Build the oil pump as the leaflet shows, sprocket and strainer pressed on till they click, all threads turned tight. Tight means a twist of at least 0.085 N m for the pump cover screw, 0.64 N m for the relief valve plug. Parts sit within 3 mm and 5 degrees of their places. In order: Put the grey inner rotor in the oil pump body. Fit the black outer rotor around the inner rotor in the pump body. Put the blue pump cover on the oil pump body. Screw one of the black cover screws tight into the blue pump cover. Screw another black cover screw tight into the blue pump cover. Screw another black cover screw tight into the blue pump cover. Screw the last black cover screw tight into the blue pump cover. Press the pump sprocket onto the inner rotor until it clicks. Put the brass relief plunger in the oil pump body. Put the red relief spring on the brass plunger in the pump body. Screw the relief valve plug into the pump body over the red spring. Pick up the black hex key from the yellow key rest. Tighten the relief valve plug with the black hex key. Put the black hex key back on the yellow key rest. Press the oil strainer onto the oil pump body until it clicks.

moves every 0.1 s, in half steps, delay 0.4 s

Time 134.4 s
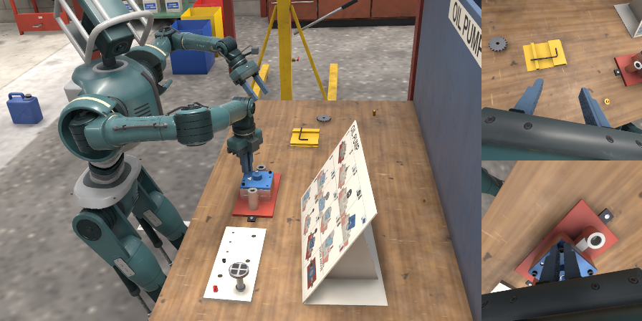C530 R486704583500600501577499564009e459630515 L502680668553577463443500418060e413641732

R503500500500616500500
R503500500500618500500e499482508
R503500500500618500500
R503500500499616498500
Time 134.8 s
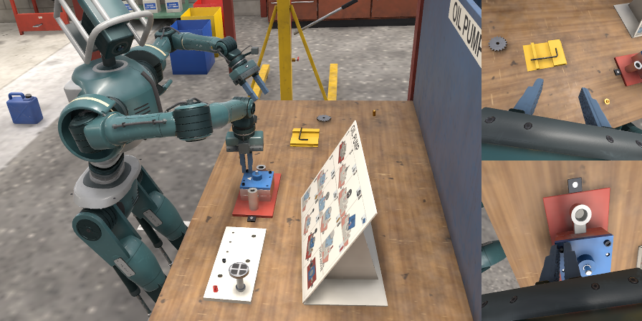C530 R486704583500600501598500480009e459627516 L502680668553577463443500418060e413642732

R504500499499616498500
R504498499500618500500e498478511
R504498499500618500500
R504498499499618498500
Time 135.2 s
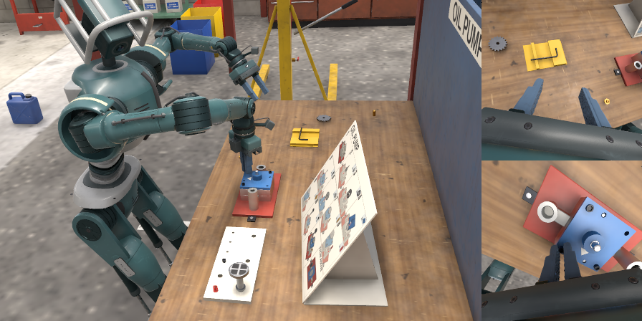C530 R486704583500600501546501411009e459624517 L502680668553577463443500418060e413642732

R503498498499618498500
R503498498499618498500
R503498498497618500500e494472519
R503498498498618501500
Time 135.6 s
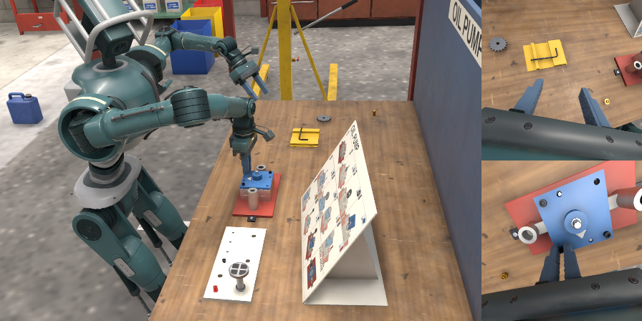C530 R486704583499600501460501408009e458620519 L502680668553577463443500418060e413641732

R503498498500608500500
R503498498499566498500
R503498498499524498500
hold
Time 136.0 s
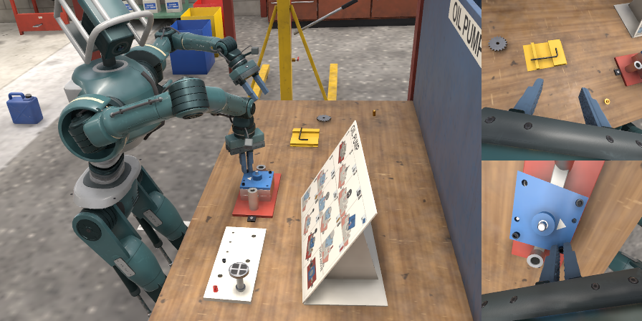C530 R486704584499600501403500474009e457615522 L502680668553577463443500418060e413642732

hold
R503498498499454498510
R503498498499408498506
R502500499500392500500
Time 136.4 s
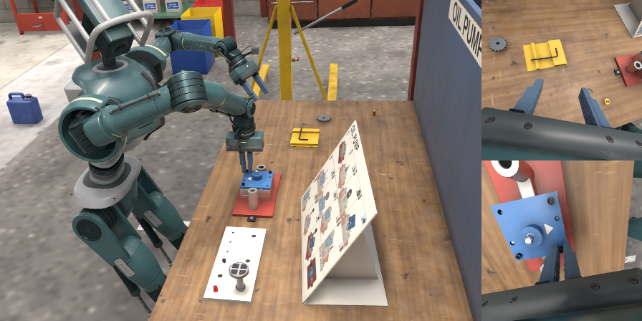C530 R486705584500600501401499515009e457612525 L502680668553577463443500418060e413642732

R500500500500392500500
R500500500500392500500
R498502501500390500500
R500500500500392500500e503514493
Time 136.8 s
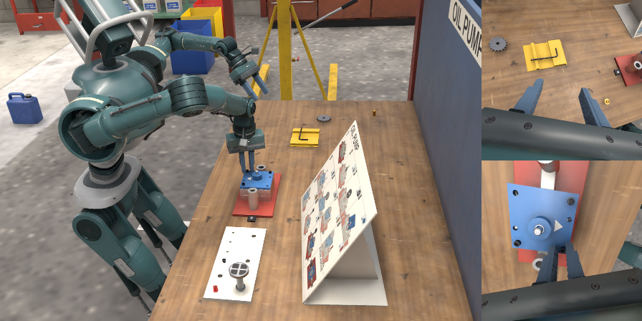C530 R486704583500600501404500471015e457614523 L502680668553577463443500418060e413642732

R500500500500392500500
R500500500500394500500
R498502501500394500500
R500500500500392500500
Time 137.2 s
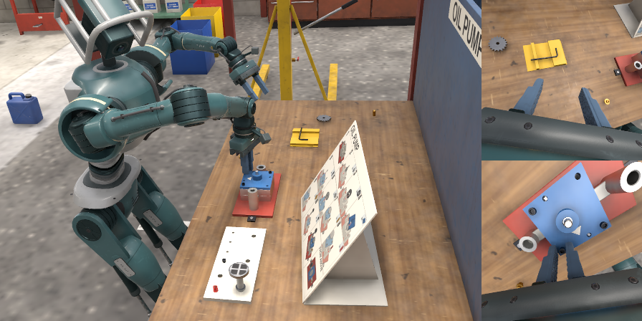C530 R486704583500600501457501410015e458619520 L502680668553577463443500418060e413642732

R500500500500392500500
R500500500500392500500
R498500501500394500500e500508493
R500500500500394500500
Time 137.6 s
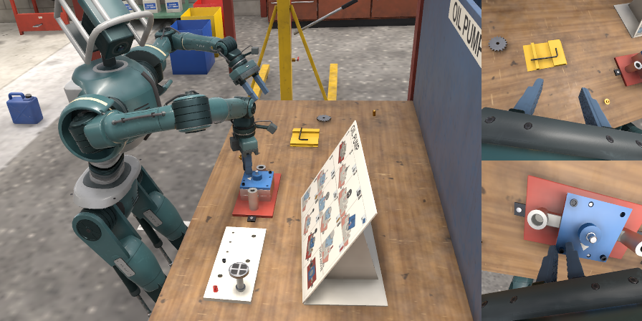C530 R486704583500600501537501407015e459623518 L502680668553577463443500418060e413642732

R500500500500394500500
R500502500501392502500
R500502500500390500500
R500500500500394500500e500508497
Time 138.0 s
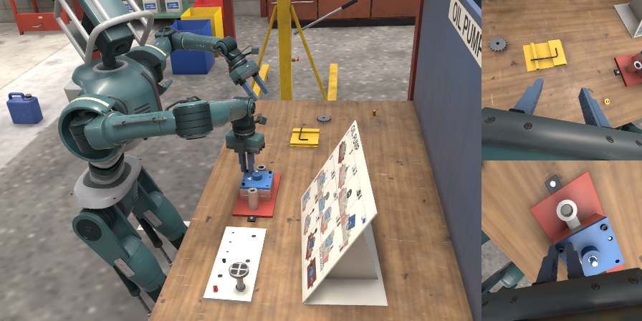C530 R486704583500600500593500463015e459626516 L502680668553577463443500418060e413642732

R500500500500394500500
R500500500500392500500
R500500500500392500500
R500500500500392500500e501504502
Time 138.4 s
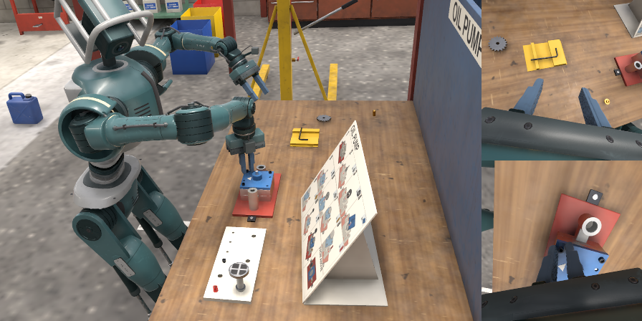C530 R486704583500600501590500544015e459629515 L502680668553577463443500418060e413642732

R500500500500392500500
R500500500500394500500
R500500500498408501485
R500500500498486501500
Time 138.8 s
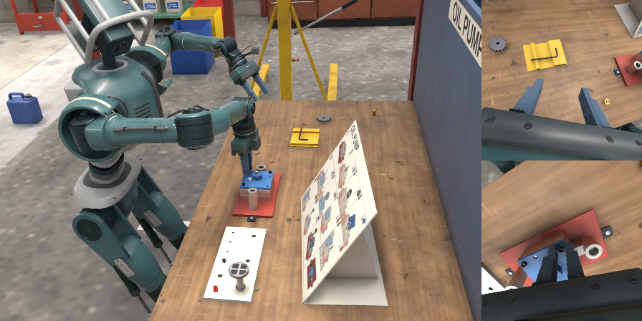C530 R486704583500600501529499596015e459631514 L502680668553577463443500418060e413642732

R500500500500570500500
R500500500500610500500e498486501
R500500500500616500500
R500500500500618500500
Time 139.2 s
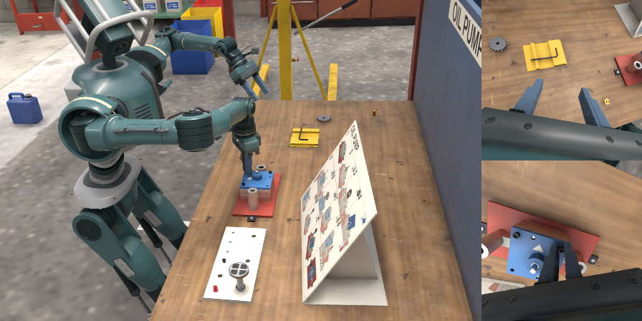C530 R486704583500600500463500593009e459633514 L502680668553577463443500418060e413642732

R500500500500618500500
R500500500499618498500
R500500500499618498500e499484506
R501500502500618500500
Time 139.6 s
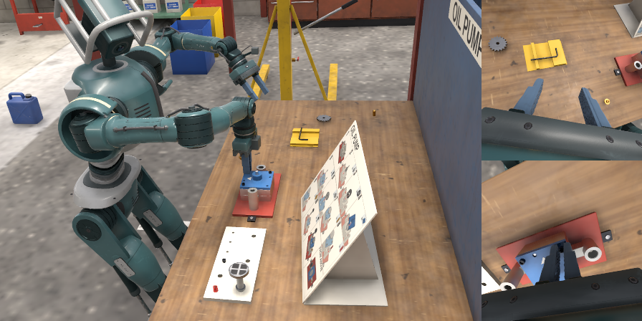C530 R486704583500600501541500591009e459631515 L502680668553577463443500418060e413642732

R501500502500618500500
R503500500500616500500e499484506
R503498500500618500500
R503498500499618498500
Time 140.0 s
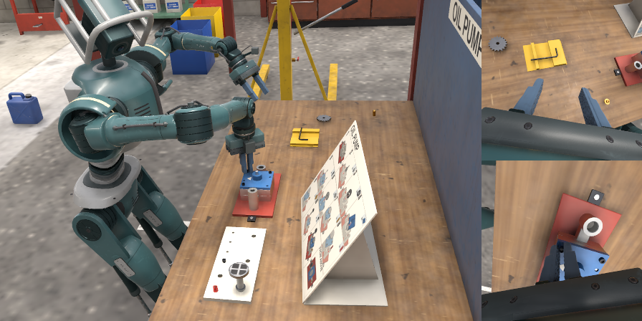C530 R486704583500600500597500524009e459629515 L502680668553577463443500418060e413642732

R503498500499616498500
R503498500499616498500e497480507
R504498499499616498500
R504498499499616498500
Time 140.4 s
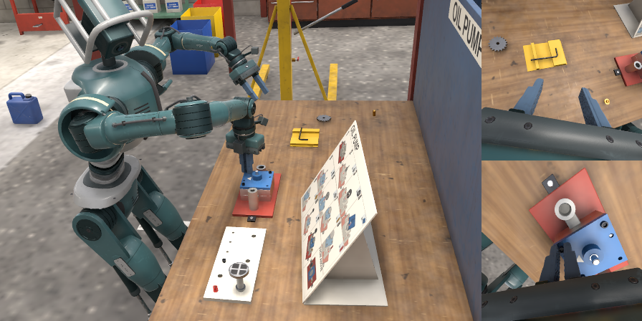C530 R486704583499600501580501440009e459626516 L502680668553577463443500418060e413642732

R504498499499618498500
R504498499499618498500e495474511
R503498498499616498500
R503498498499616498500
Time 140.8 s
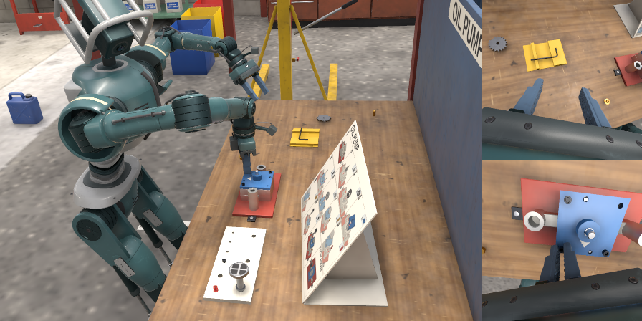C530 R486705583499600501505501400009e459623518 L502680668553577463443500418060e413641732

R503498498499618498500
R503496498499618498500e494470519
R503496498497608500500
R503496498498566501500
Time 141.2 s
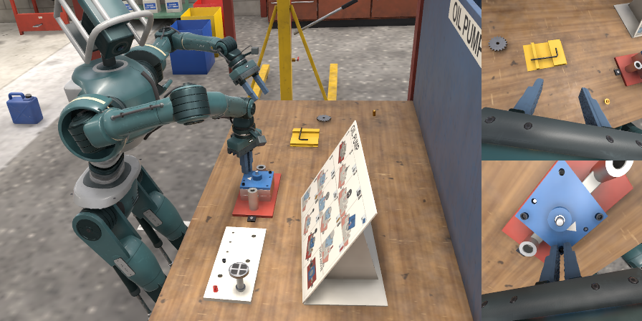C530 R486705584499600501425500434009e458618520 L502680668553577463443500418060e413642732

R503496498500526500500
hold
hold
R503496498499452498510
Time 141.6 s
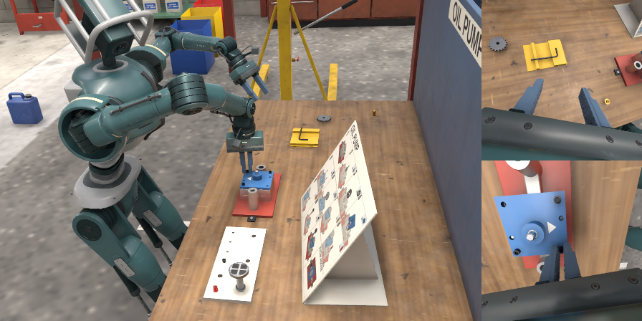C530 R486705584499600501400499509009e457613524 L502680668553577463443500418060e413642732

R503496498499406498506
R500500497500394500500
R499502498500394500500
R500500500500390500500
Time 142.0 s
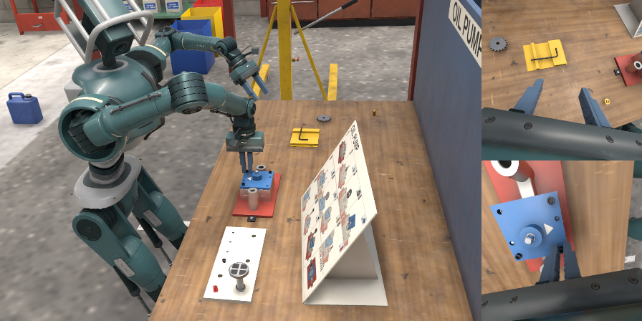C530 R486705584499600501400499510009e457613524 L502680668553577463443500418060e413642732

R500500500500392500500
R500502500500394500500
R498500501500394500500
R498500501500392500500e502512496
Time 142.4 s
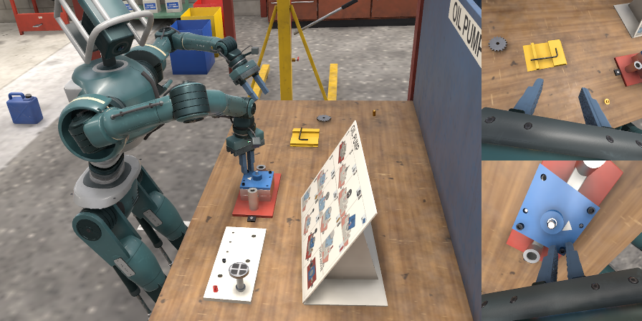C530 R486704583500600501425500434015e458617521 L502680668553577463443500418060e413642732

R500500500500390500500
R500500500500394500500
R500500500500394500500
R500500500500392500500
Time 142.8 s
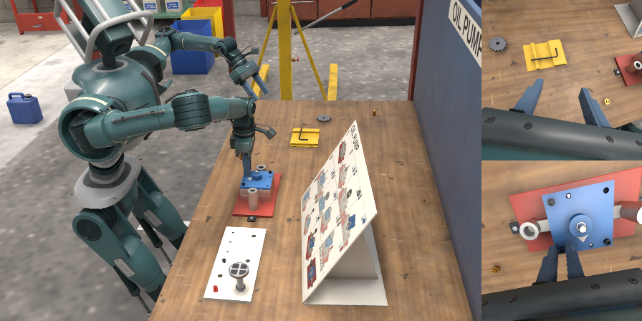C530 R486704583500600500497500400015e458622518 L502680668553577463443500418060e413642732

R500500500501392502500
R500502500501394502500
R501502502500394500500e500506497
R500500500500392500500
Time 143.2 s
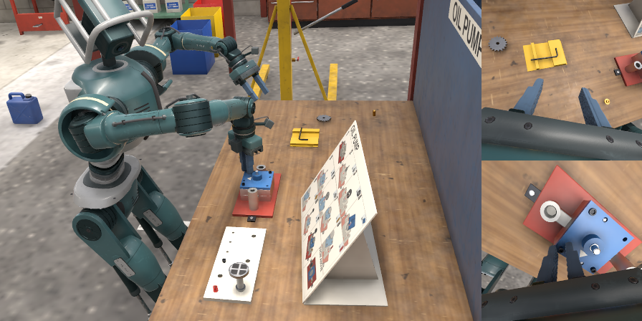C530 R486704583500600500571500430015e459625517 L502680668553577463443500418060e413642732

R500498500500394500500
R500500500500394500500
R500500500500392500500
R500500500500392500500
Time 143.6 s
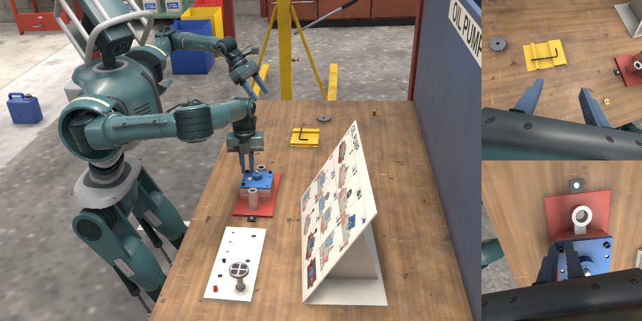C530 R486704583500600501600500504015e459628516 L502680668553577463443500418060e413642732

R500500500500392500500e499506496
R500502500500394500500
R500502500500392500500
R500500500500392500500
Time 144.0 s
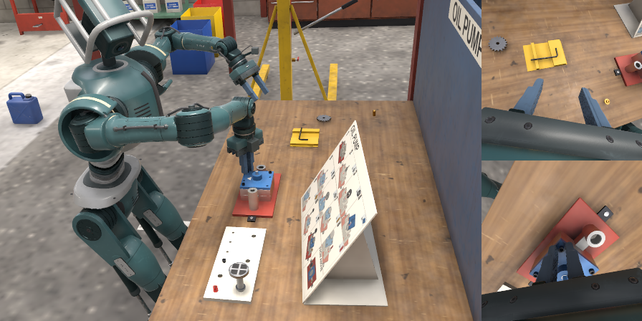C530 R486704583500600500565500576015e459630515 L502680668553577463443500418060e413641732

R500498500500408500486
R500500500498488501500e501494504
R500500500498570501500
R500500500500610500500
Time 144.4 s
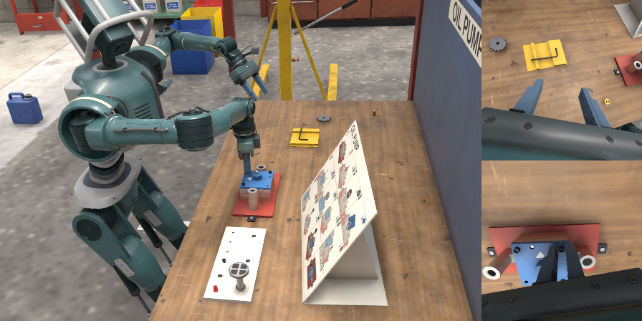C530 R486704583500600501489499599015e459633514 L502680668553577463443500418060e413641732

R500500500500616500500
R500500500500618500500e500488503
R500500500500618500500
R500500500500618500500
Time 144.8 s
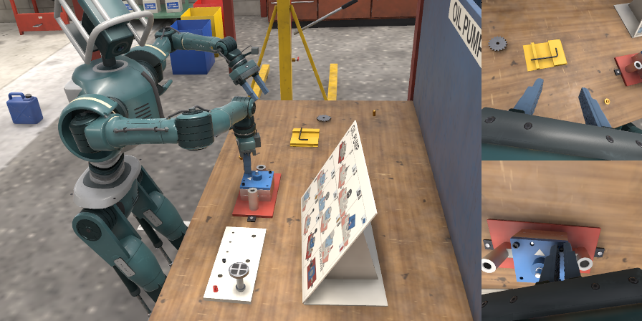C530 R486704583500600500498500600008e459632514 L502680668553577463443500418060e413642732

R500500500499618498500
R501500502499616498500e499484506
R501500502500616500500
R501500502500618500500
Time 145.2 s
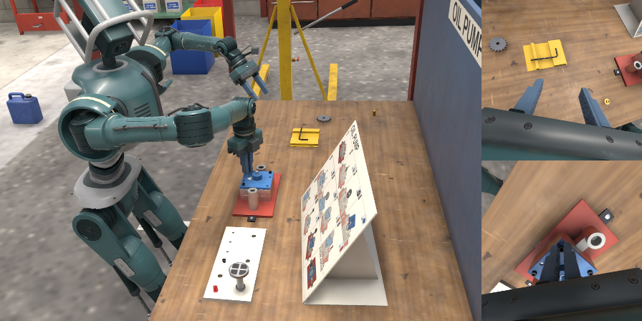C530 R486704583499600501577500564008e459630515 L502680668553577463443500418060e413641732

R503500500500616500500e498484504
R503500500502616499500
R503500500499618498500
R503500500499616498500
